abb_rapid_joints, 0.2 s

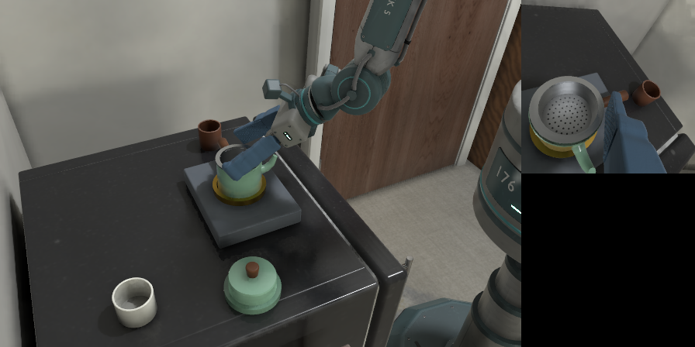R joints 11 44 123 -147 42 -17, 613 -210 124, 62 -50 -60, -55 -83 11, 90. Torso joints 287. Base. Camera 792 487 635, -23 -74 -64, -96 29 0
MoveAbsJ [11.4,43.5,123.2,-146.5,41.7,-17.2], vmax, fine, tool0;
g_MoveTo 89.5;
Set_torso [287.3];
Set_base [0.0,0.0,0.0];

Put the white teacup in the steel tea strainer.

MoveAbsJ [10.9,41.0,123.2,-145.1,39.8,-19.2], vmax, fine, tool0;
Set_base [0.2,0.0,0.0];
